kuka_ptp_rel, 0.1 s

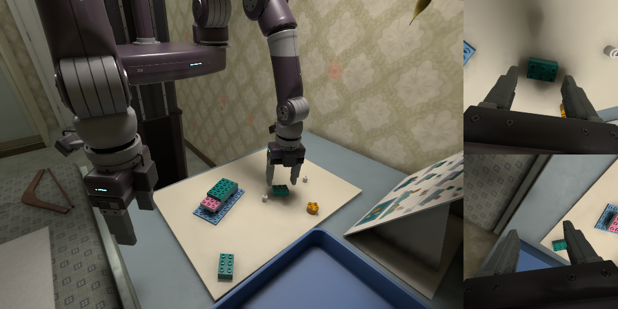R joints 7 55 4 97 0 24 -55, 486 -241 972, 0 0 -100, -74 67 0, 64. L joints -2 48 63 46 1 22 -30, 453 176 844, 1 0 -100, 53 85 0, 65. Torso joints 864. Base. Camera 793 -272 1269, -68 51 -53, 60 80 1

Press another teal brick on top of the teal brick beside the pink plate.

R: PTP_REL {A1 0.00, A2 0.04, A3 -0.02, A4 -0.06, A5 0.00, A6 0.06, A7 0.00}
L: PTP_REL {A1 0.17, A2 1.91, A3 -0.60, A4 -1.11, A5 0.00, A6 -0.19, A7 -0.16}
